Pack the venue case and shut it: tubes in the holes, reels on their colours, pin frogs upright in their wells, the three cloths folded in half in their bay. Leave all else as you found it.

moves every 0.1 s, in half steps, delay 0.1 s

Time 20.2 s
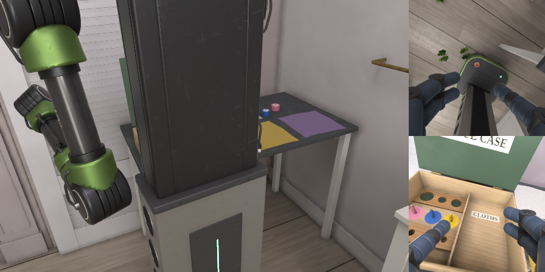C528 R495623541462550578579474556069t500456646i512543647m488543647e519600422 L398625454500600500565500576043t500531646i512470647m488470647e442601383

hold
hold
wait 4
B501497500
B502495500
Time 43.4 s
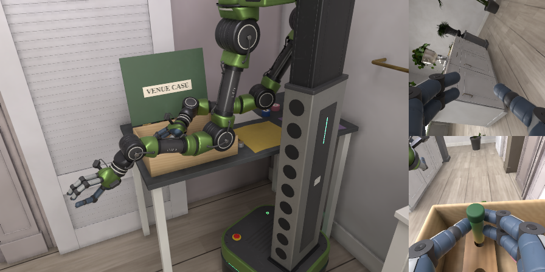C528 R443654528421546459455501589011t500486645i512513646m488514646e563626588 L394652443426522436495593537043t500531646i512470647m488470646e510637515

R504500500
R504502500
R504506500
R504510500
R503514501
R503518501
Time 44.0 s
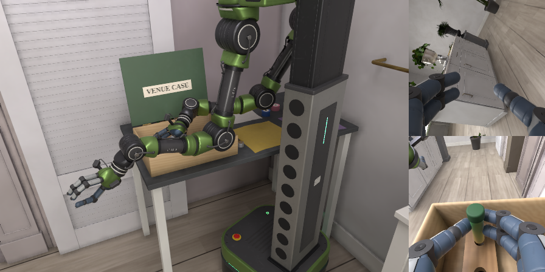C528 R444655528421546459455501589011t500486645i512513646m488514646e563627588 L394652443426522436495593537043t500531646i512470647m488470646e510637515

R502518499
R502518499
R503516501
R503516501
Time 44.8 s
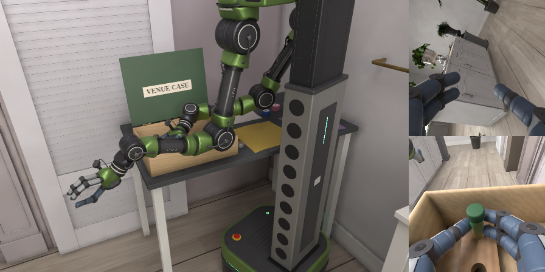C528 R444661528421546459455501589011t500486645i512513646m488514646e563626588 L394652443426522436495593537043t500531646i512470647m488470647e510637515

hold
R503500501
hold
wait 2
Rt500509497i500493498m500492497
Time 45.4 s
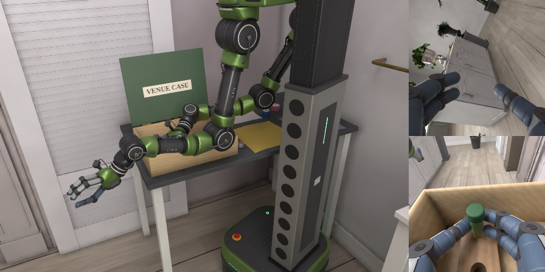C528 R444662528421546459455501589011t500486645i512513646m488514646e563626588 L394652443426522436495593537043t500531646i512470647m488470646e510637515

Rt500503499i500498499m500497499
Rt500499500i500501500m500501500
Rt500498500i500502500m500502500
Rt500497500i500503500m500503500
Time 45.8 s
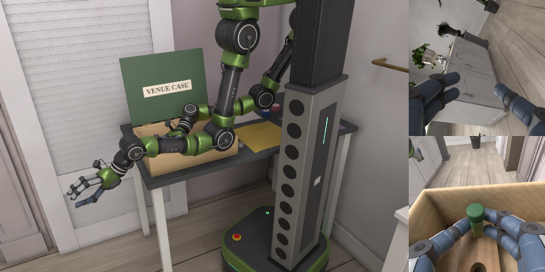C528 R444662528421546459455501589014t500484645i512515646m488515647e563626588 L394652443426522436495593537043t500531646i512470647m488470646e510637515

Rt500496500i500504500m500504500
Rt500488500i500512500m500512500
hold
hold
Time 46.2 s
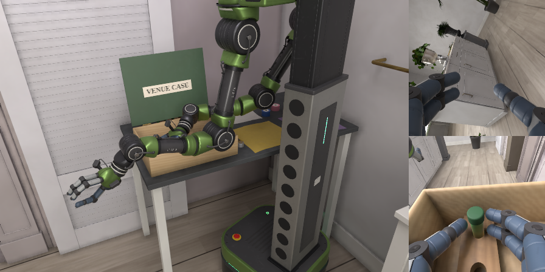C528 R444662528421546459455501589029t500476646i512522646m488523647e563626588 L394652443426522436495593537043t500531646i512470647m488470646e510637515

hold
hold
hold
R511490503
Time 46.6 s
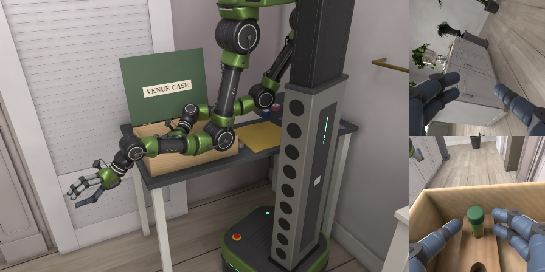C528 R444662528421546459455501589039t500471645i512528646m488528647e563626588 L394652443426522436495593537043t500531646i512470647m488470646e510637515

R520480509
R539466518
R558454530
R578446544501502502500
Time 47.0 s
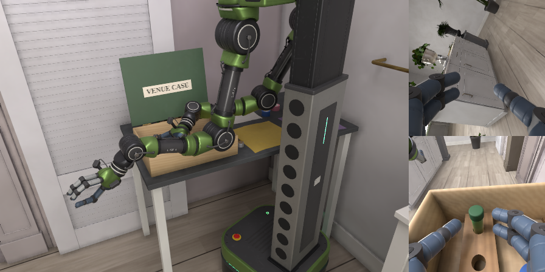C528 R447659530421546459455501589039t500471645i512528646m488528647e566628589 L394652443426522436495593537043t500531646i512470647m488470646e510637515

R590442556499502503500
R593446565499504505500
R594448572499506505500
R595456576499510505500
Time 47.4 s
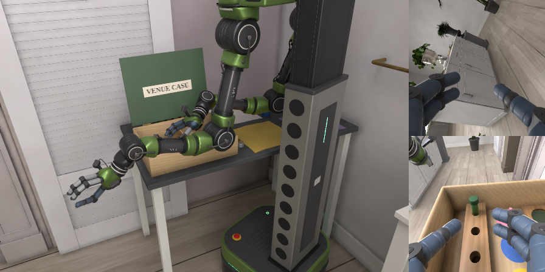C528 R462649539420545461456500590039t500471645i512528646m488528647e581635594 L394652443426522436495593537043t500531646i512470647m488470647e510637515

R595460580498512504500
R596470585498512504500
R595478588499512503500
R591486590499516503500
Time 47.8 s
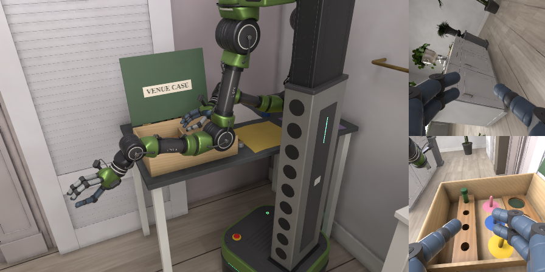C528 R478643553416543466462500592039t500471645i512528646m488528647e599639599 L394652443426522436495593537043t500531646i512470647m488470646e510637515

R589490593501518502500
R586494596501522502500
R583494599500524500500
R578496602498526501500
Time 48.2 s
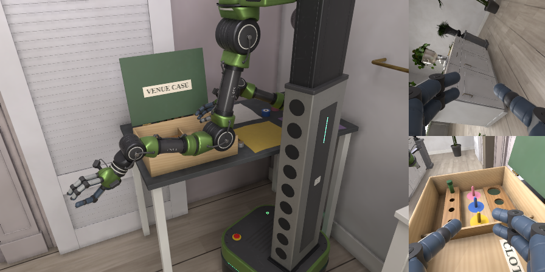C528 R493641569413542475472499596039t500471645i512528646m488528647e618639601 L394652443426522436495593537043t500531646i512470647m488470646e510637515

R573496606498528501500
R566498610501528502500
R559498614501530502500
R552500618500530500500
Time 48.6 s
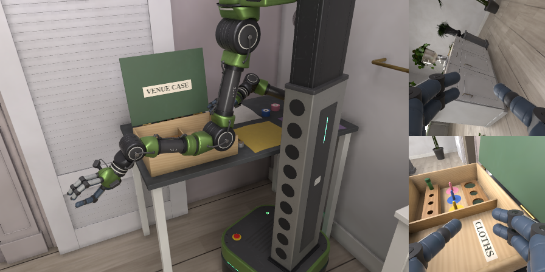C528 R505640588410542488487500599040t500471645i512528646m488528647e635636596 L394652443426522436495593537043t500531646i512470647m488470646e510637515

R544502620500530500500
R535506624500530500500
R526510624500530500500
R508512626500526500500
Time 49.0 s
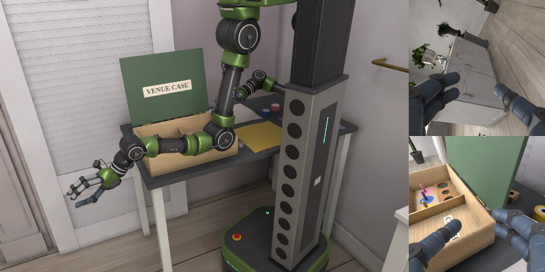C528 R513641608409542504504500600040t500471645i512528646m488528647e640634586 L394652443426522436495593537043t500531646i512470647m488470646e510637515

R490514627500520500500
R465516624
R446518616502502499500
R431520607502494499500
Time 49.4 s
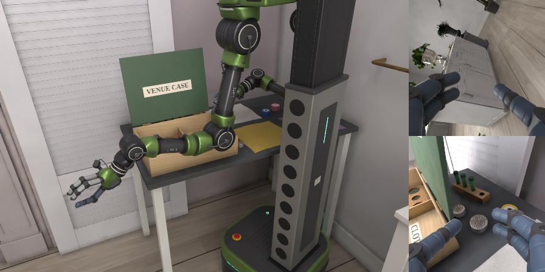C528 R511643630410542513514501599040t500471645i512528646m488528647e630636584 L394652443426522436495593537043t500531646i512470647m488470646e510637515

R422522599502488499500
R408524579500482500500
R394526557500476500500
R384526525500472500500
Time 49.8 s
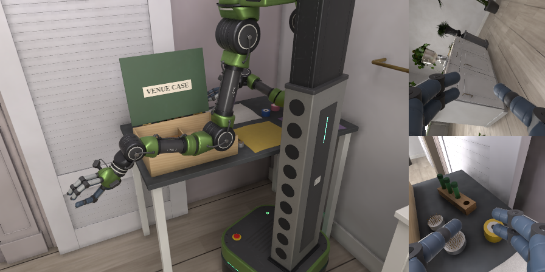C528 R496648646409542506506500600040t500471645i512528646m488528647e611640599 L394652443426522436495593537043t500531646i512470647m488470646e509637515

R383528500500468500500
R392528472500464500500
R401530452500462500500
R408532441500464500500
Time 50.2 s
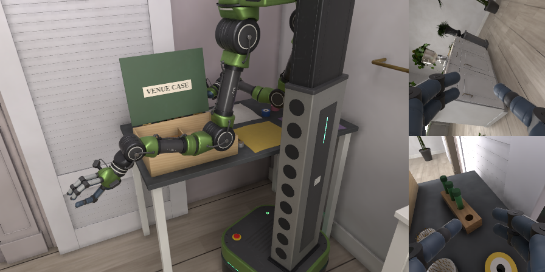C528 R476653645410542488486500599040t500471645i512528646m488528647e593637614 L394652443426522436495593537043t500531646i512470647m488470646e510637515

R413532440502470499500
R421532450502480499500
R431532460
R444530473500496500500
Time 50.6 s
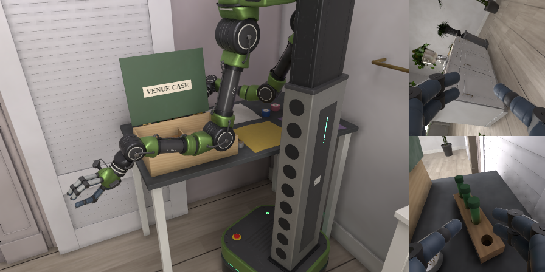C528 R461659635413542473470500595040t500471645i512528646m488528647e578632621 L394652443426522436495593537043t500531646i512470647m488470646e510637515

R456524482
R470516490
R482512494
R492506498
